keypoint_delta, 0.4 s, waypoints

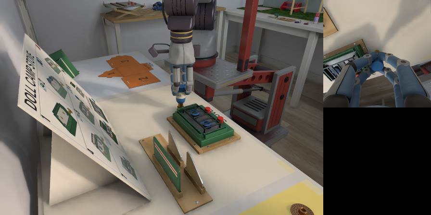R 47 319 639, 0 100 0, -10 0 100, 0, tips 19 -7 146, 18 8 146, -18 7 146, -18 -8 146. Base. Camera 393, -2 51 86, 100 4 0

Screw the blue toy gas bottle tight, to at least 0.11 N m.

R500499499495500480504500522t499488501i500510500m500512501r500488501 B500501500
